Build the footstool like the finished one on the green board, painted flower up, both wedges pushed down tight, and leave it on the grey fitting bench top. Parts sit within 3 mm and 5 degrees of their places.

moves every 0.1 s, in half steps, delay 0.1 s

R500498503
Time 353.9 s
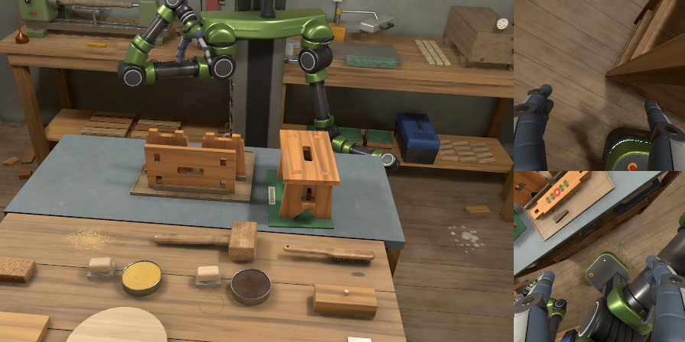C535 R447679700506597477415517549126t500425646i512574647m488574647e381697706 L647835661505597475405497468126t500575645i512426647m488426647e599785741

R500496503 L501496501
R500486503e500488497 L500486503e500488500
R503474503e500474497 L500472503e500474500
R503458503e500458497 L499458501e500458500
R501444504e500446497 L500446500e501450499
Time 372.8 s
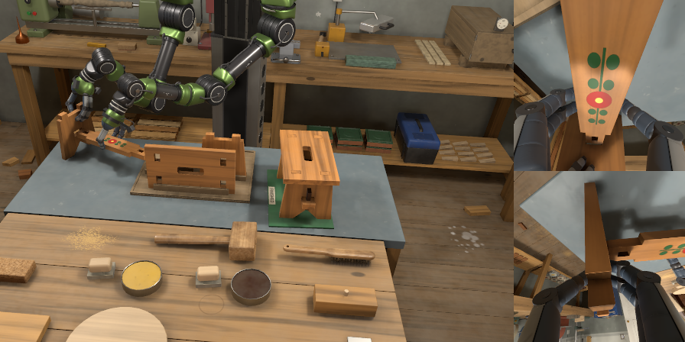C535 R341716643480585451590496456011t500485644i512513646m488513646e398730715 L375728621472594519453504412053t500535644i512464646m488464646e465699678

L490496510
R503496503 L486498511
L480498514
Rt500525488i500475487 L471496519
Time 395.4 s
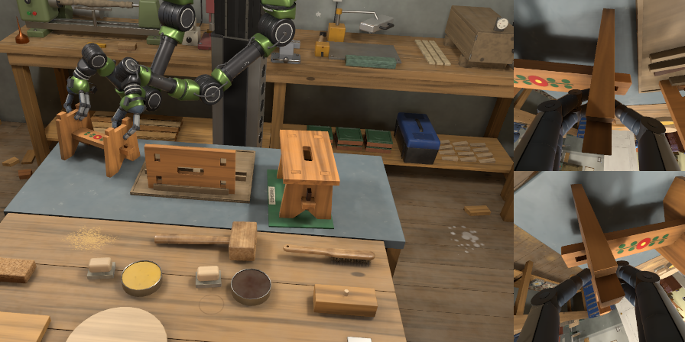C535 R340716644497581441589475462016t500481645i512513646m488514647e392730718 L389718618469582451587503451015t500517645i512485647m488485647e461706692

Rt500497499i500503499m500503499 Lt500503500i500496500m500496500
Rt500492500i500511500m500511500 Lt500508500i500491500m500492500
Rt500483500i500519500m500520499 Lt500511500i500491500m500491500
Rt500477501i500525501m500524500 Lt500507500
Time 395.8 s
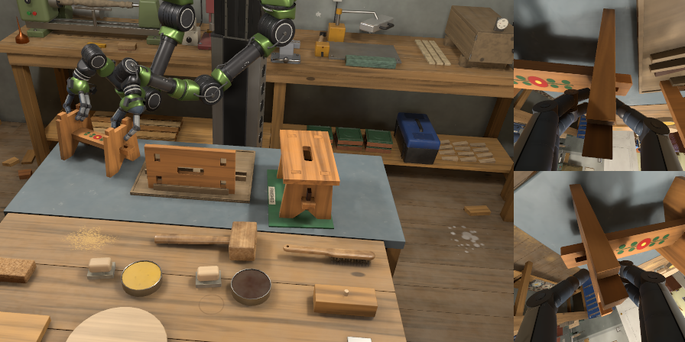C535 R340716644497581441589475462028t500475645i512520646m488521646e392730718 L388719618469582451587503451026t500523645i512479647m488479646e461706692

Rt500473500i500527500m500526500
Rt500481500i500521500m500520500
Rt500491500
hold
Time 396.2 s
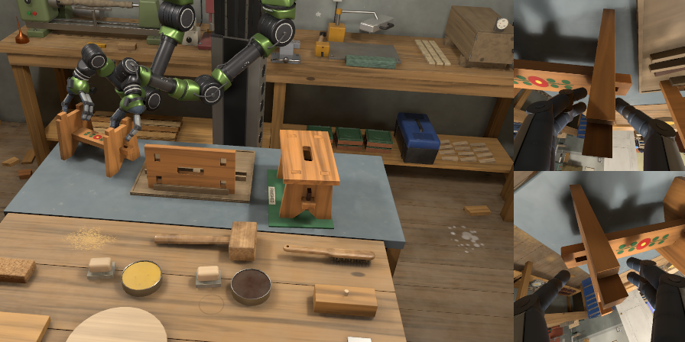C535 R340716644497581441589475462085t500447645i512549647m488549647e392730718 L389719618469582451587503451036t500528645i512474647m488474646e461706692

Rm500502500
hold
R509490516498500504500 L503484500
R523476539495498510500 L500460497499502501500
R539458570491498517500 L499424490497502503500
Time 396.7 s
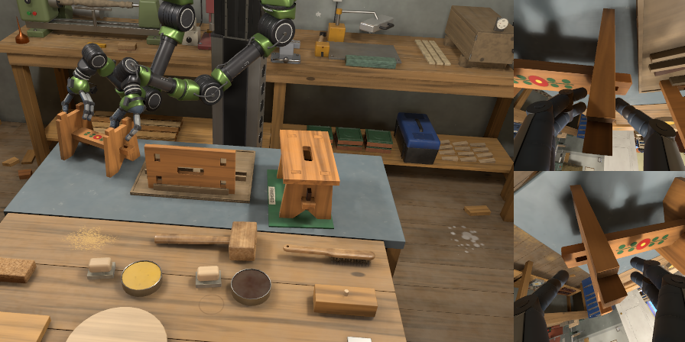C535 R341715645497580441589476462089t500447646i512552647m488552647e392730718 L388718618469582451587503451036t500528645i512474647m488474646e461706692

R555444599488496522500 L498392483494504506500
R561428591486490529500 L506386472501504521500
R558412553486482535500 L521408452512502544500
R562408493488474536500 L541446442524502566500
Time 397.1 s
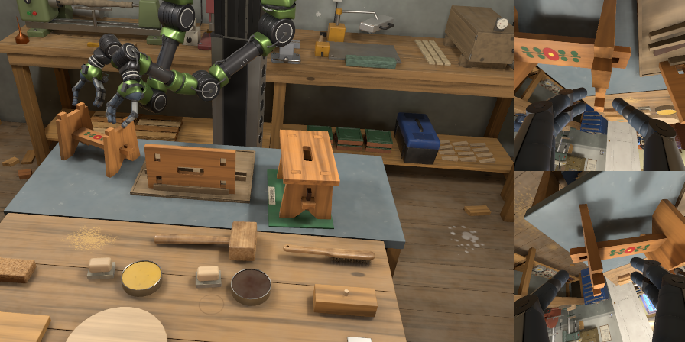C535 R349706659488575435593486467089t500447646i512552647m488553647e397735724 L388701615463579451586508449036t500528645i512474647m488474646e458700689

R574420438489468529500 L555482442530500579500
R593444406494470522500 L569510454536498582500
R612464400498474516500 L577530471542496579500
R624478404504478513500 L585546488547492576500
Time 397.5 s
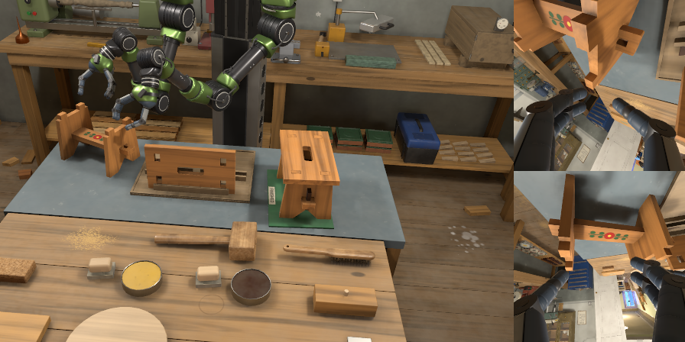C535 R361694649488569429599500483089t500447646i512552647m488553647e401734719 L396699605432564463573552455036t500528645i512474647m488474646e469706679

R628484406510482513500 L592556504553486571500
R627488402515480510500 L597558513560482567500
R620492392520478506500 L597556518563480561500
R611502384524474502500 L596550525566478558500
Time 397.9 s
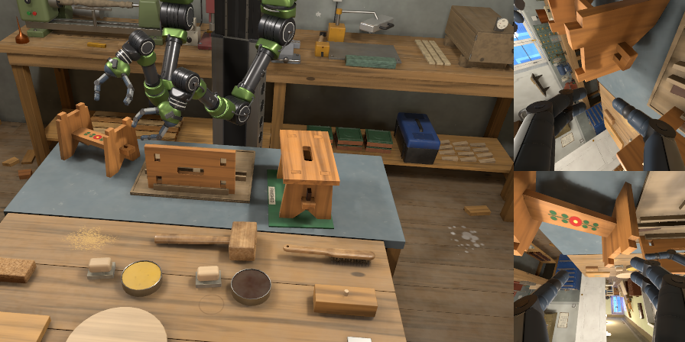C535 R382691633491573432600508495089t500447646i512552647m488553647e411730709 L410707606413541473547587482036t500528645i512474647m488474646e489721678

R600514378530472497500 L591544529568476554500
R592532379536476494500 L585534535571476551500
R588552384540484493500 L580526538574476549500
R585576392545494496500 L574520540577478546500
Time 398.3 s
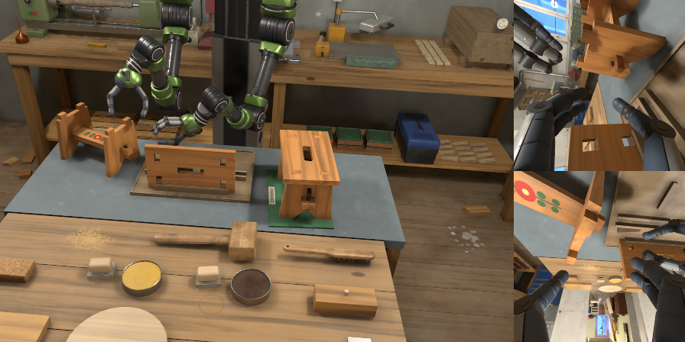C535 R400696610501586449599505511089t500447646i512552647m488553647e420718693 L427714611407522472513595529036t500528645i512474647m488474646e508734686

R585594406550506497500 L570514542577480543500
R581606426550518500500 L564508541580482540500
R581610446547528500500 L560502540580482538500
R572608465542532498500 L557498540581482536500
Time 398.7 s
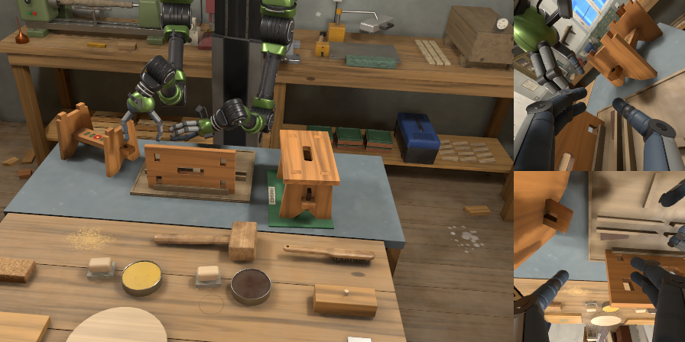C535 R415713596500597475600501505089t500447646i512552647m488553647e428706684 L438716617406513468486572568036t500528645i512474647m488474646e517740694

R559600480538532497500 L555494541581482536500
R538586491533530497500 L554494543578484533500
R520572498527526496500 L551494540576486530500
R508552500518518496500 L546496537569488529500
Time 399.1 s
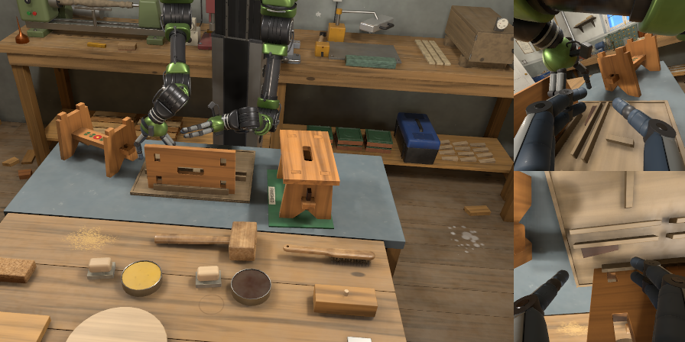C535 R422727594499600494599501489089t500447646i512552647m488553647e432697679 L447716622407511464470536588036t500528645i512474647m488474646e522743701

R503530503 L540496531560490526500
L532498525548492521500
L526498519536494515500
L518498513525496512500
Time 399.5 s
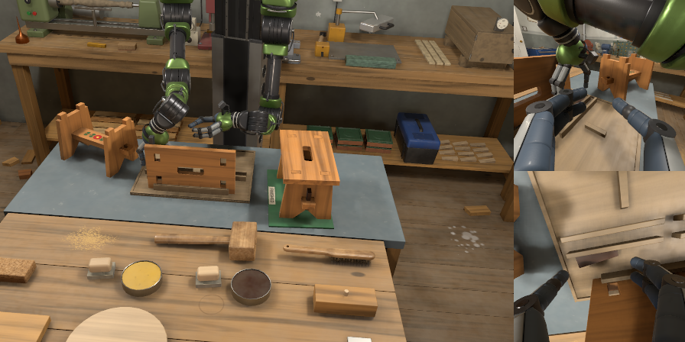C535 R423733594500600500599500483089t500447646i512552647m488553647e432691676 L453715627408511462462500592036t500528645i512474647m488474646e525745709

L511498509515498507500
hold
L501498504
L500498503501500501500
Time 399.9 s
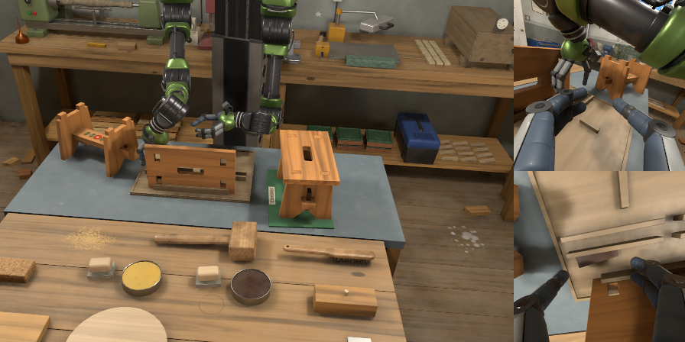C535 R423733594500600500599500484089t500447646i512552647m488553647e432691676 L455715628408510462461489591036t500528645i512474647m488474646e527746712

hold
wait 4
R496500504 L496500504
hold
hold
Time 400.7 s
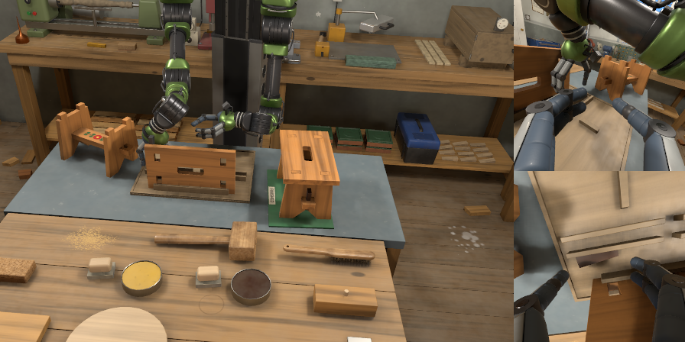C535 R423733594500600500599500484089t500447646i512552647m488553647e432692676 L455715628408510462461489591036t500528645i512474647m488474646e527746712

R497498503
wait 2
R498514504
R500530506
R500546506
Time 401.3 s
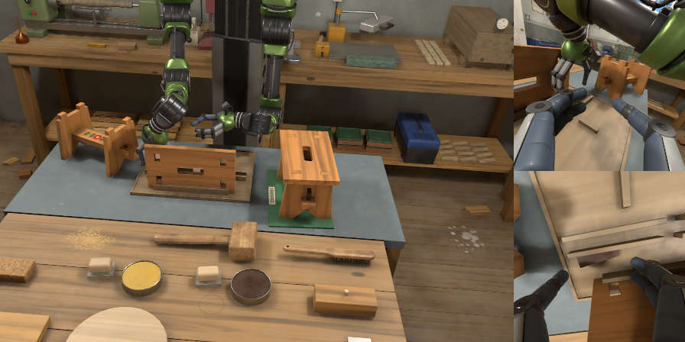C535 R423734594500600500599500484089t500447646i512552647m488553647e432692676 L455715628408510462461489591036t500528645i512474647m488474646e526746712

R500548506
R498544504
R500534503
R500522503
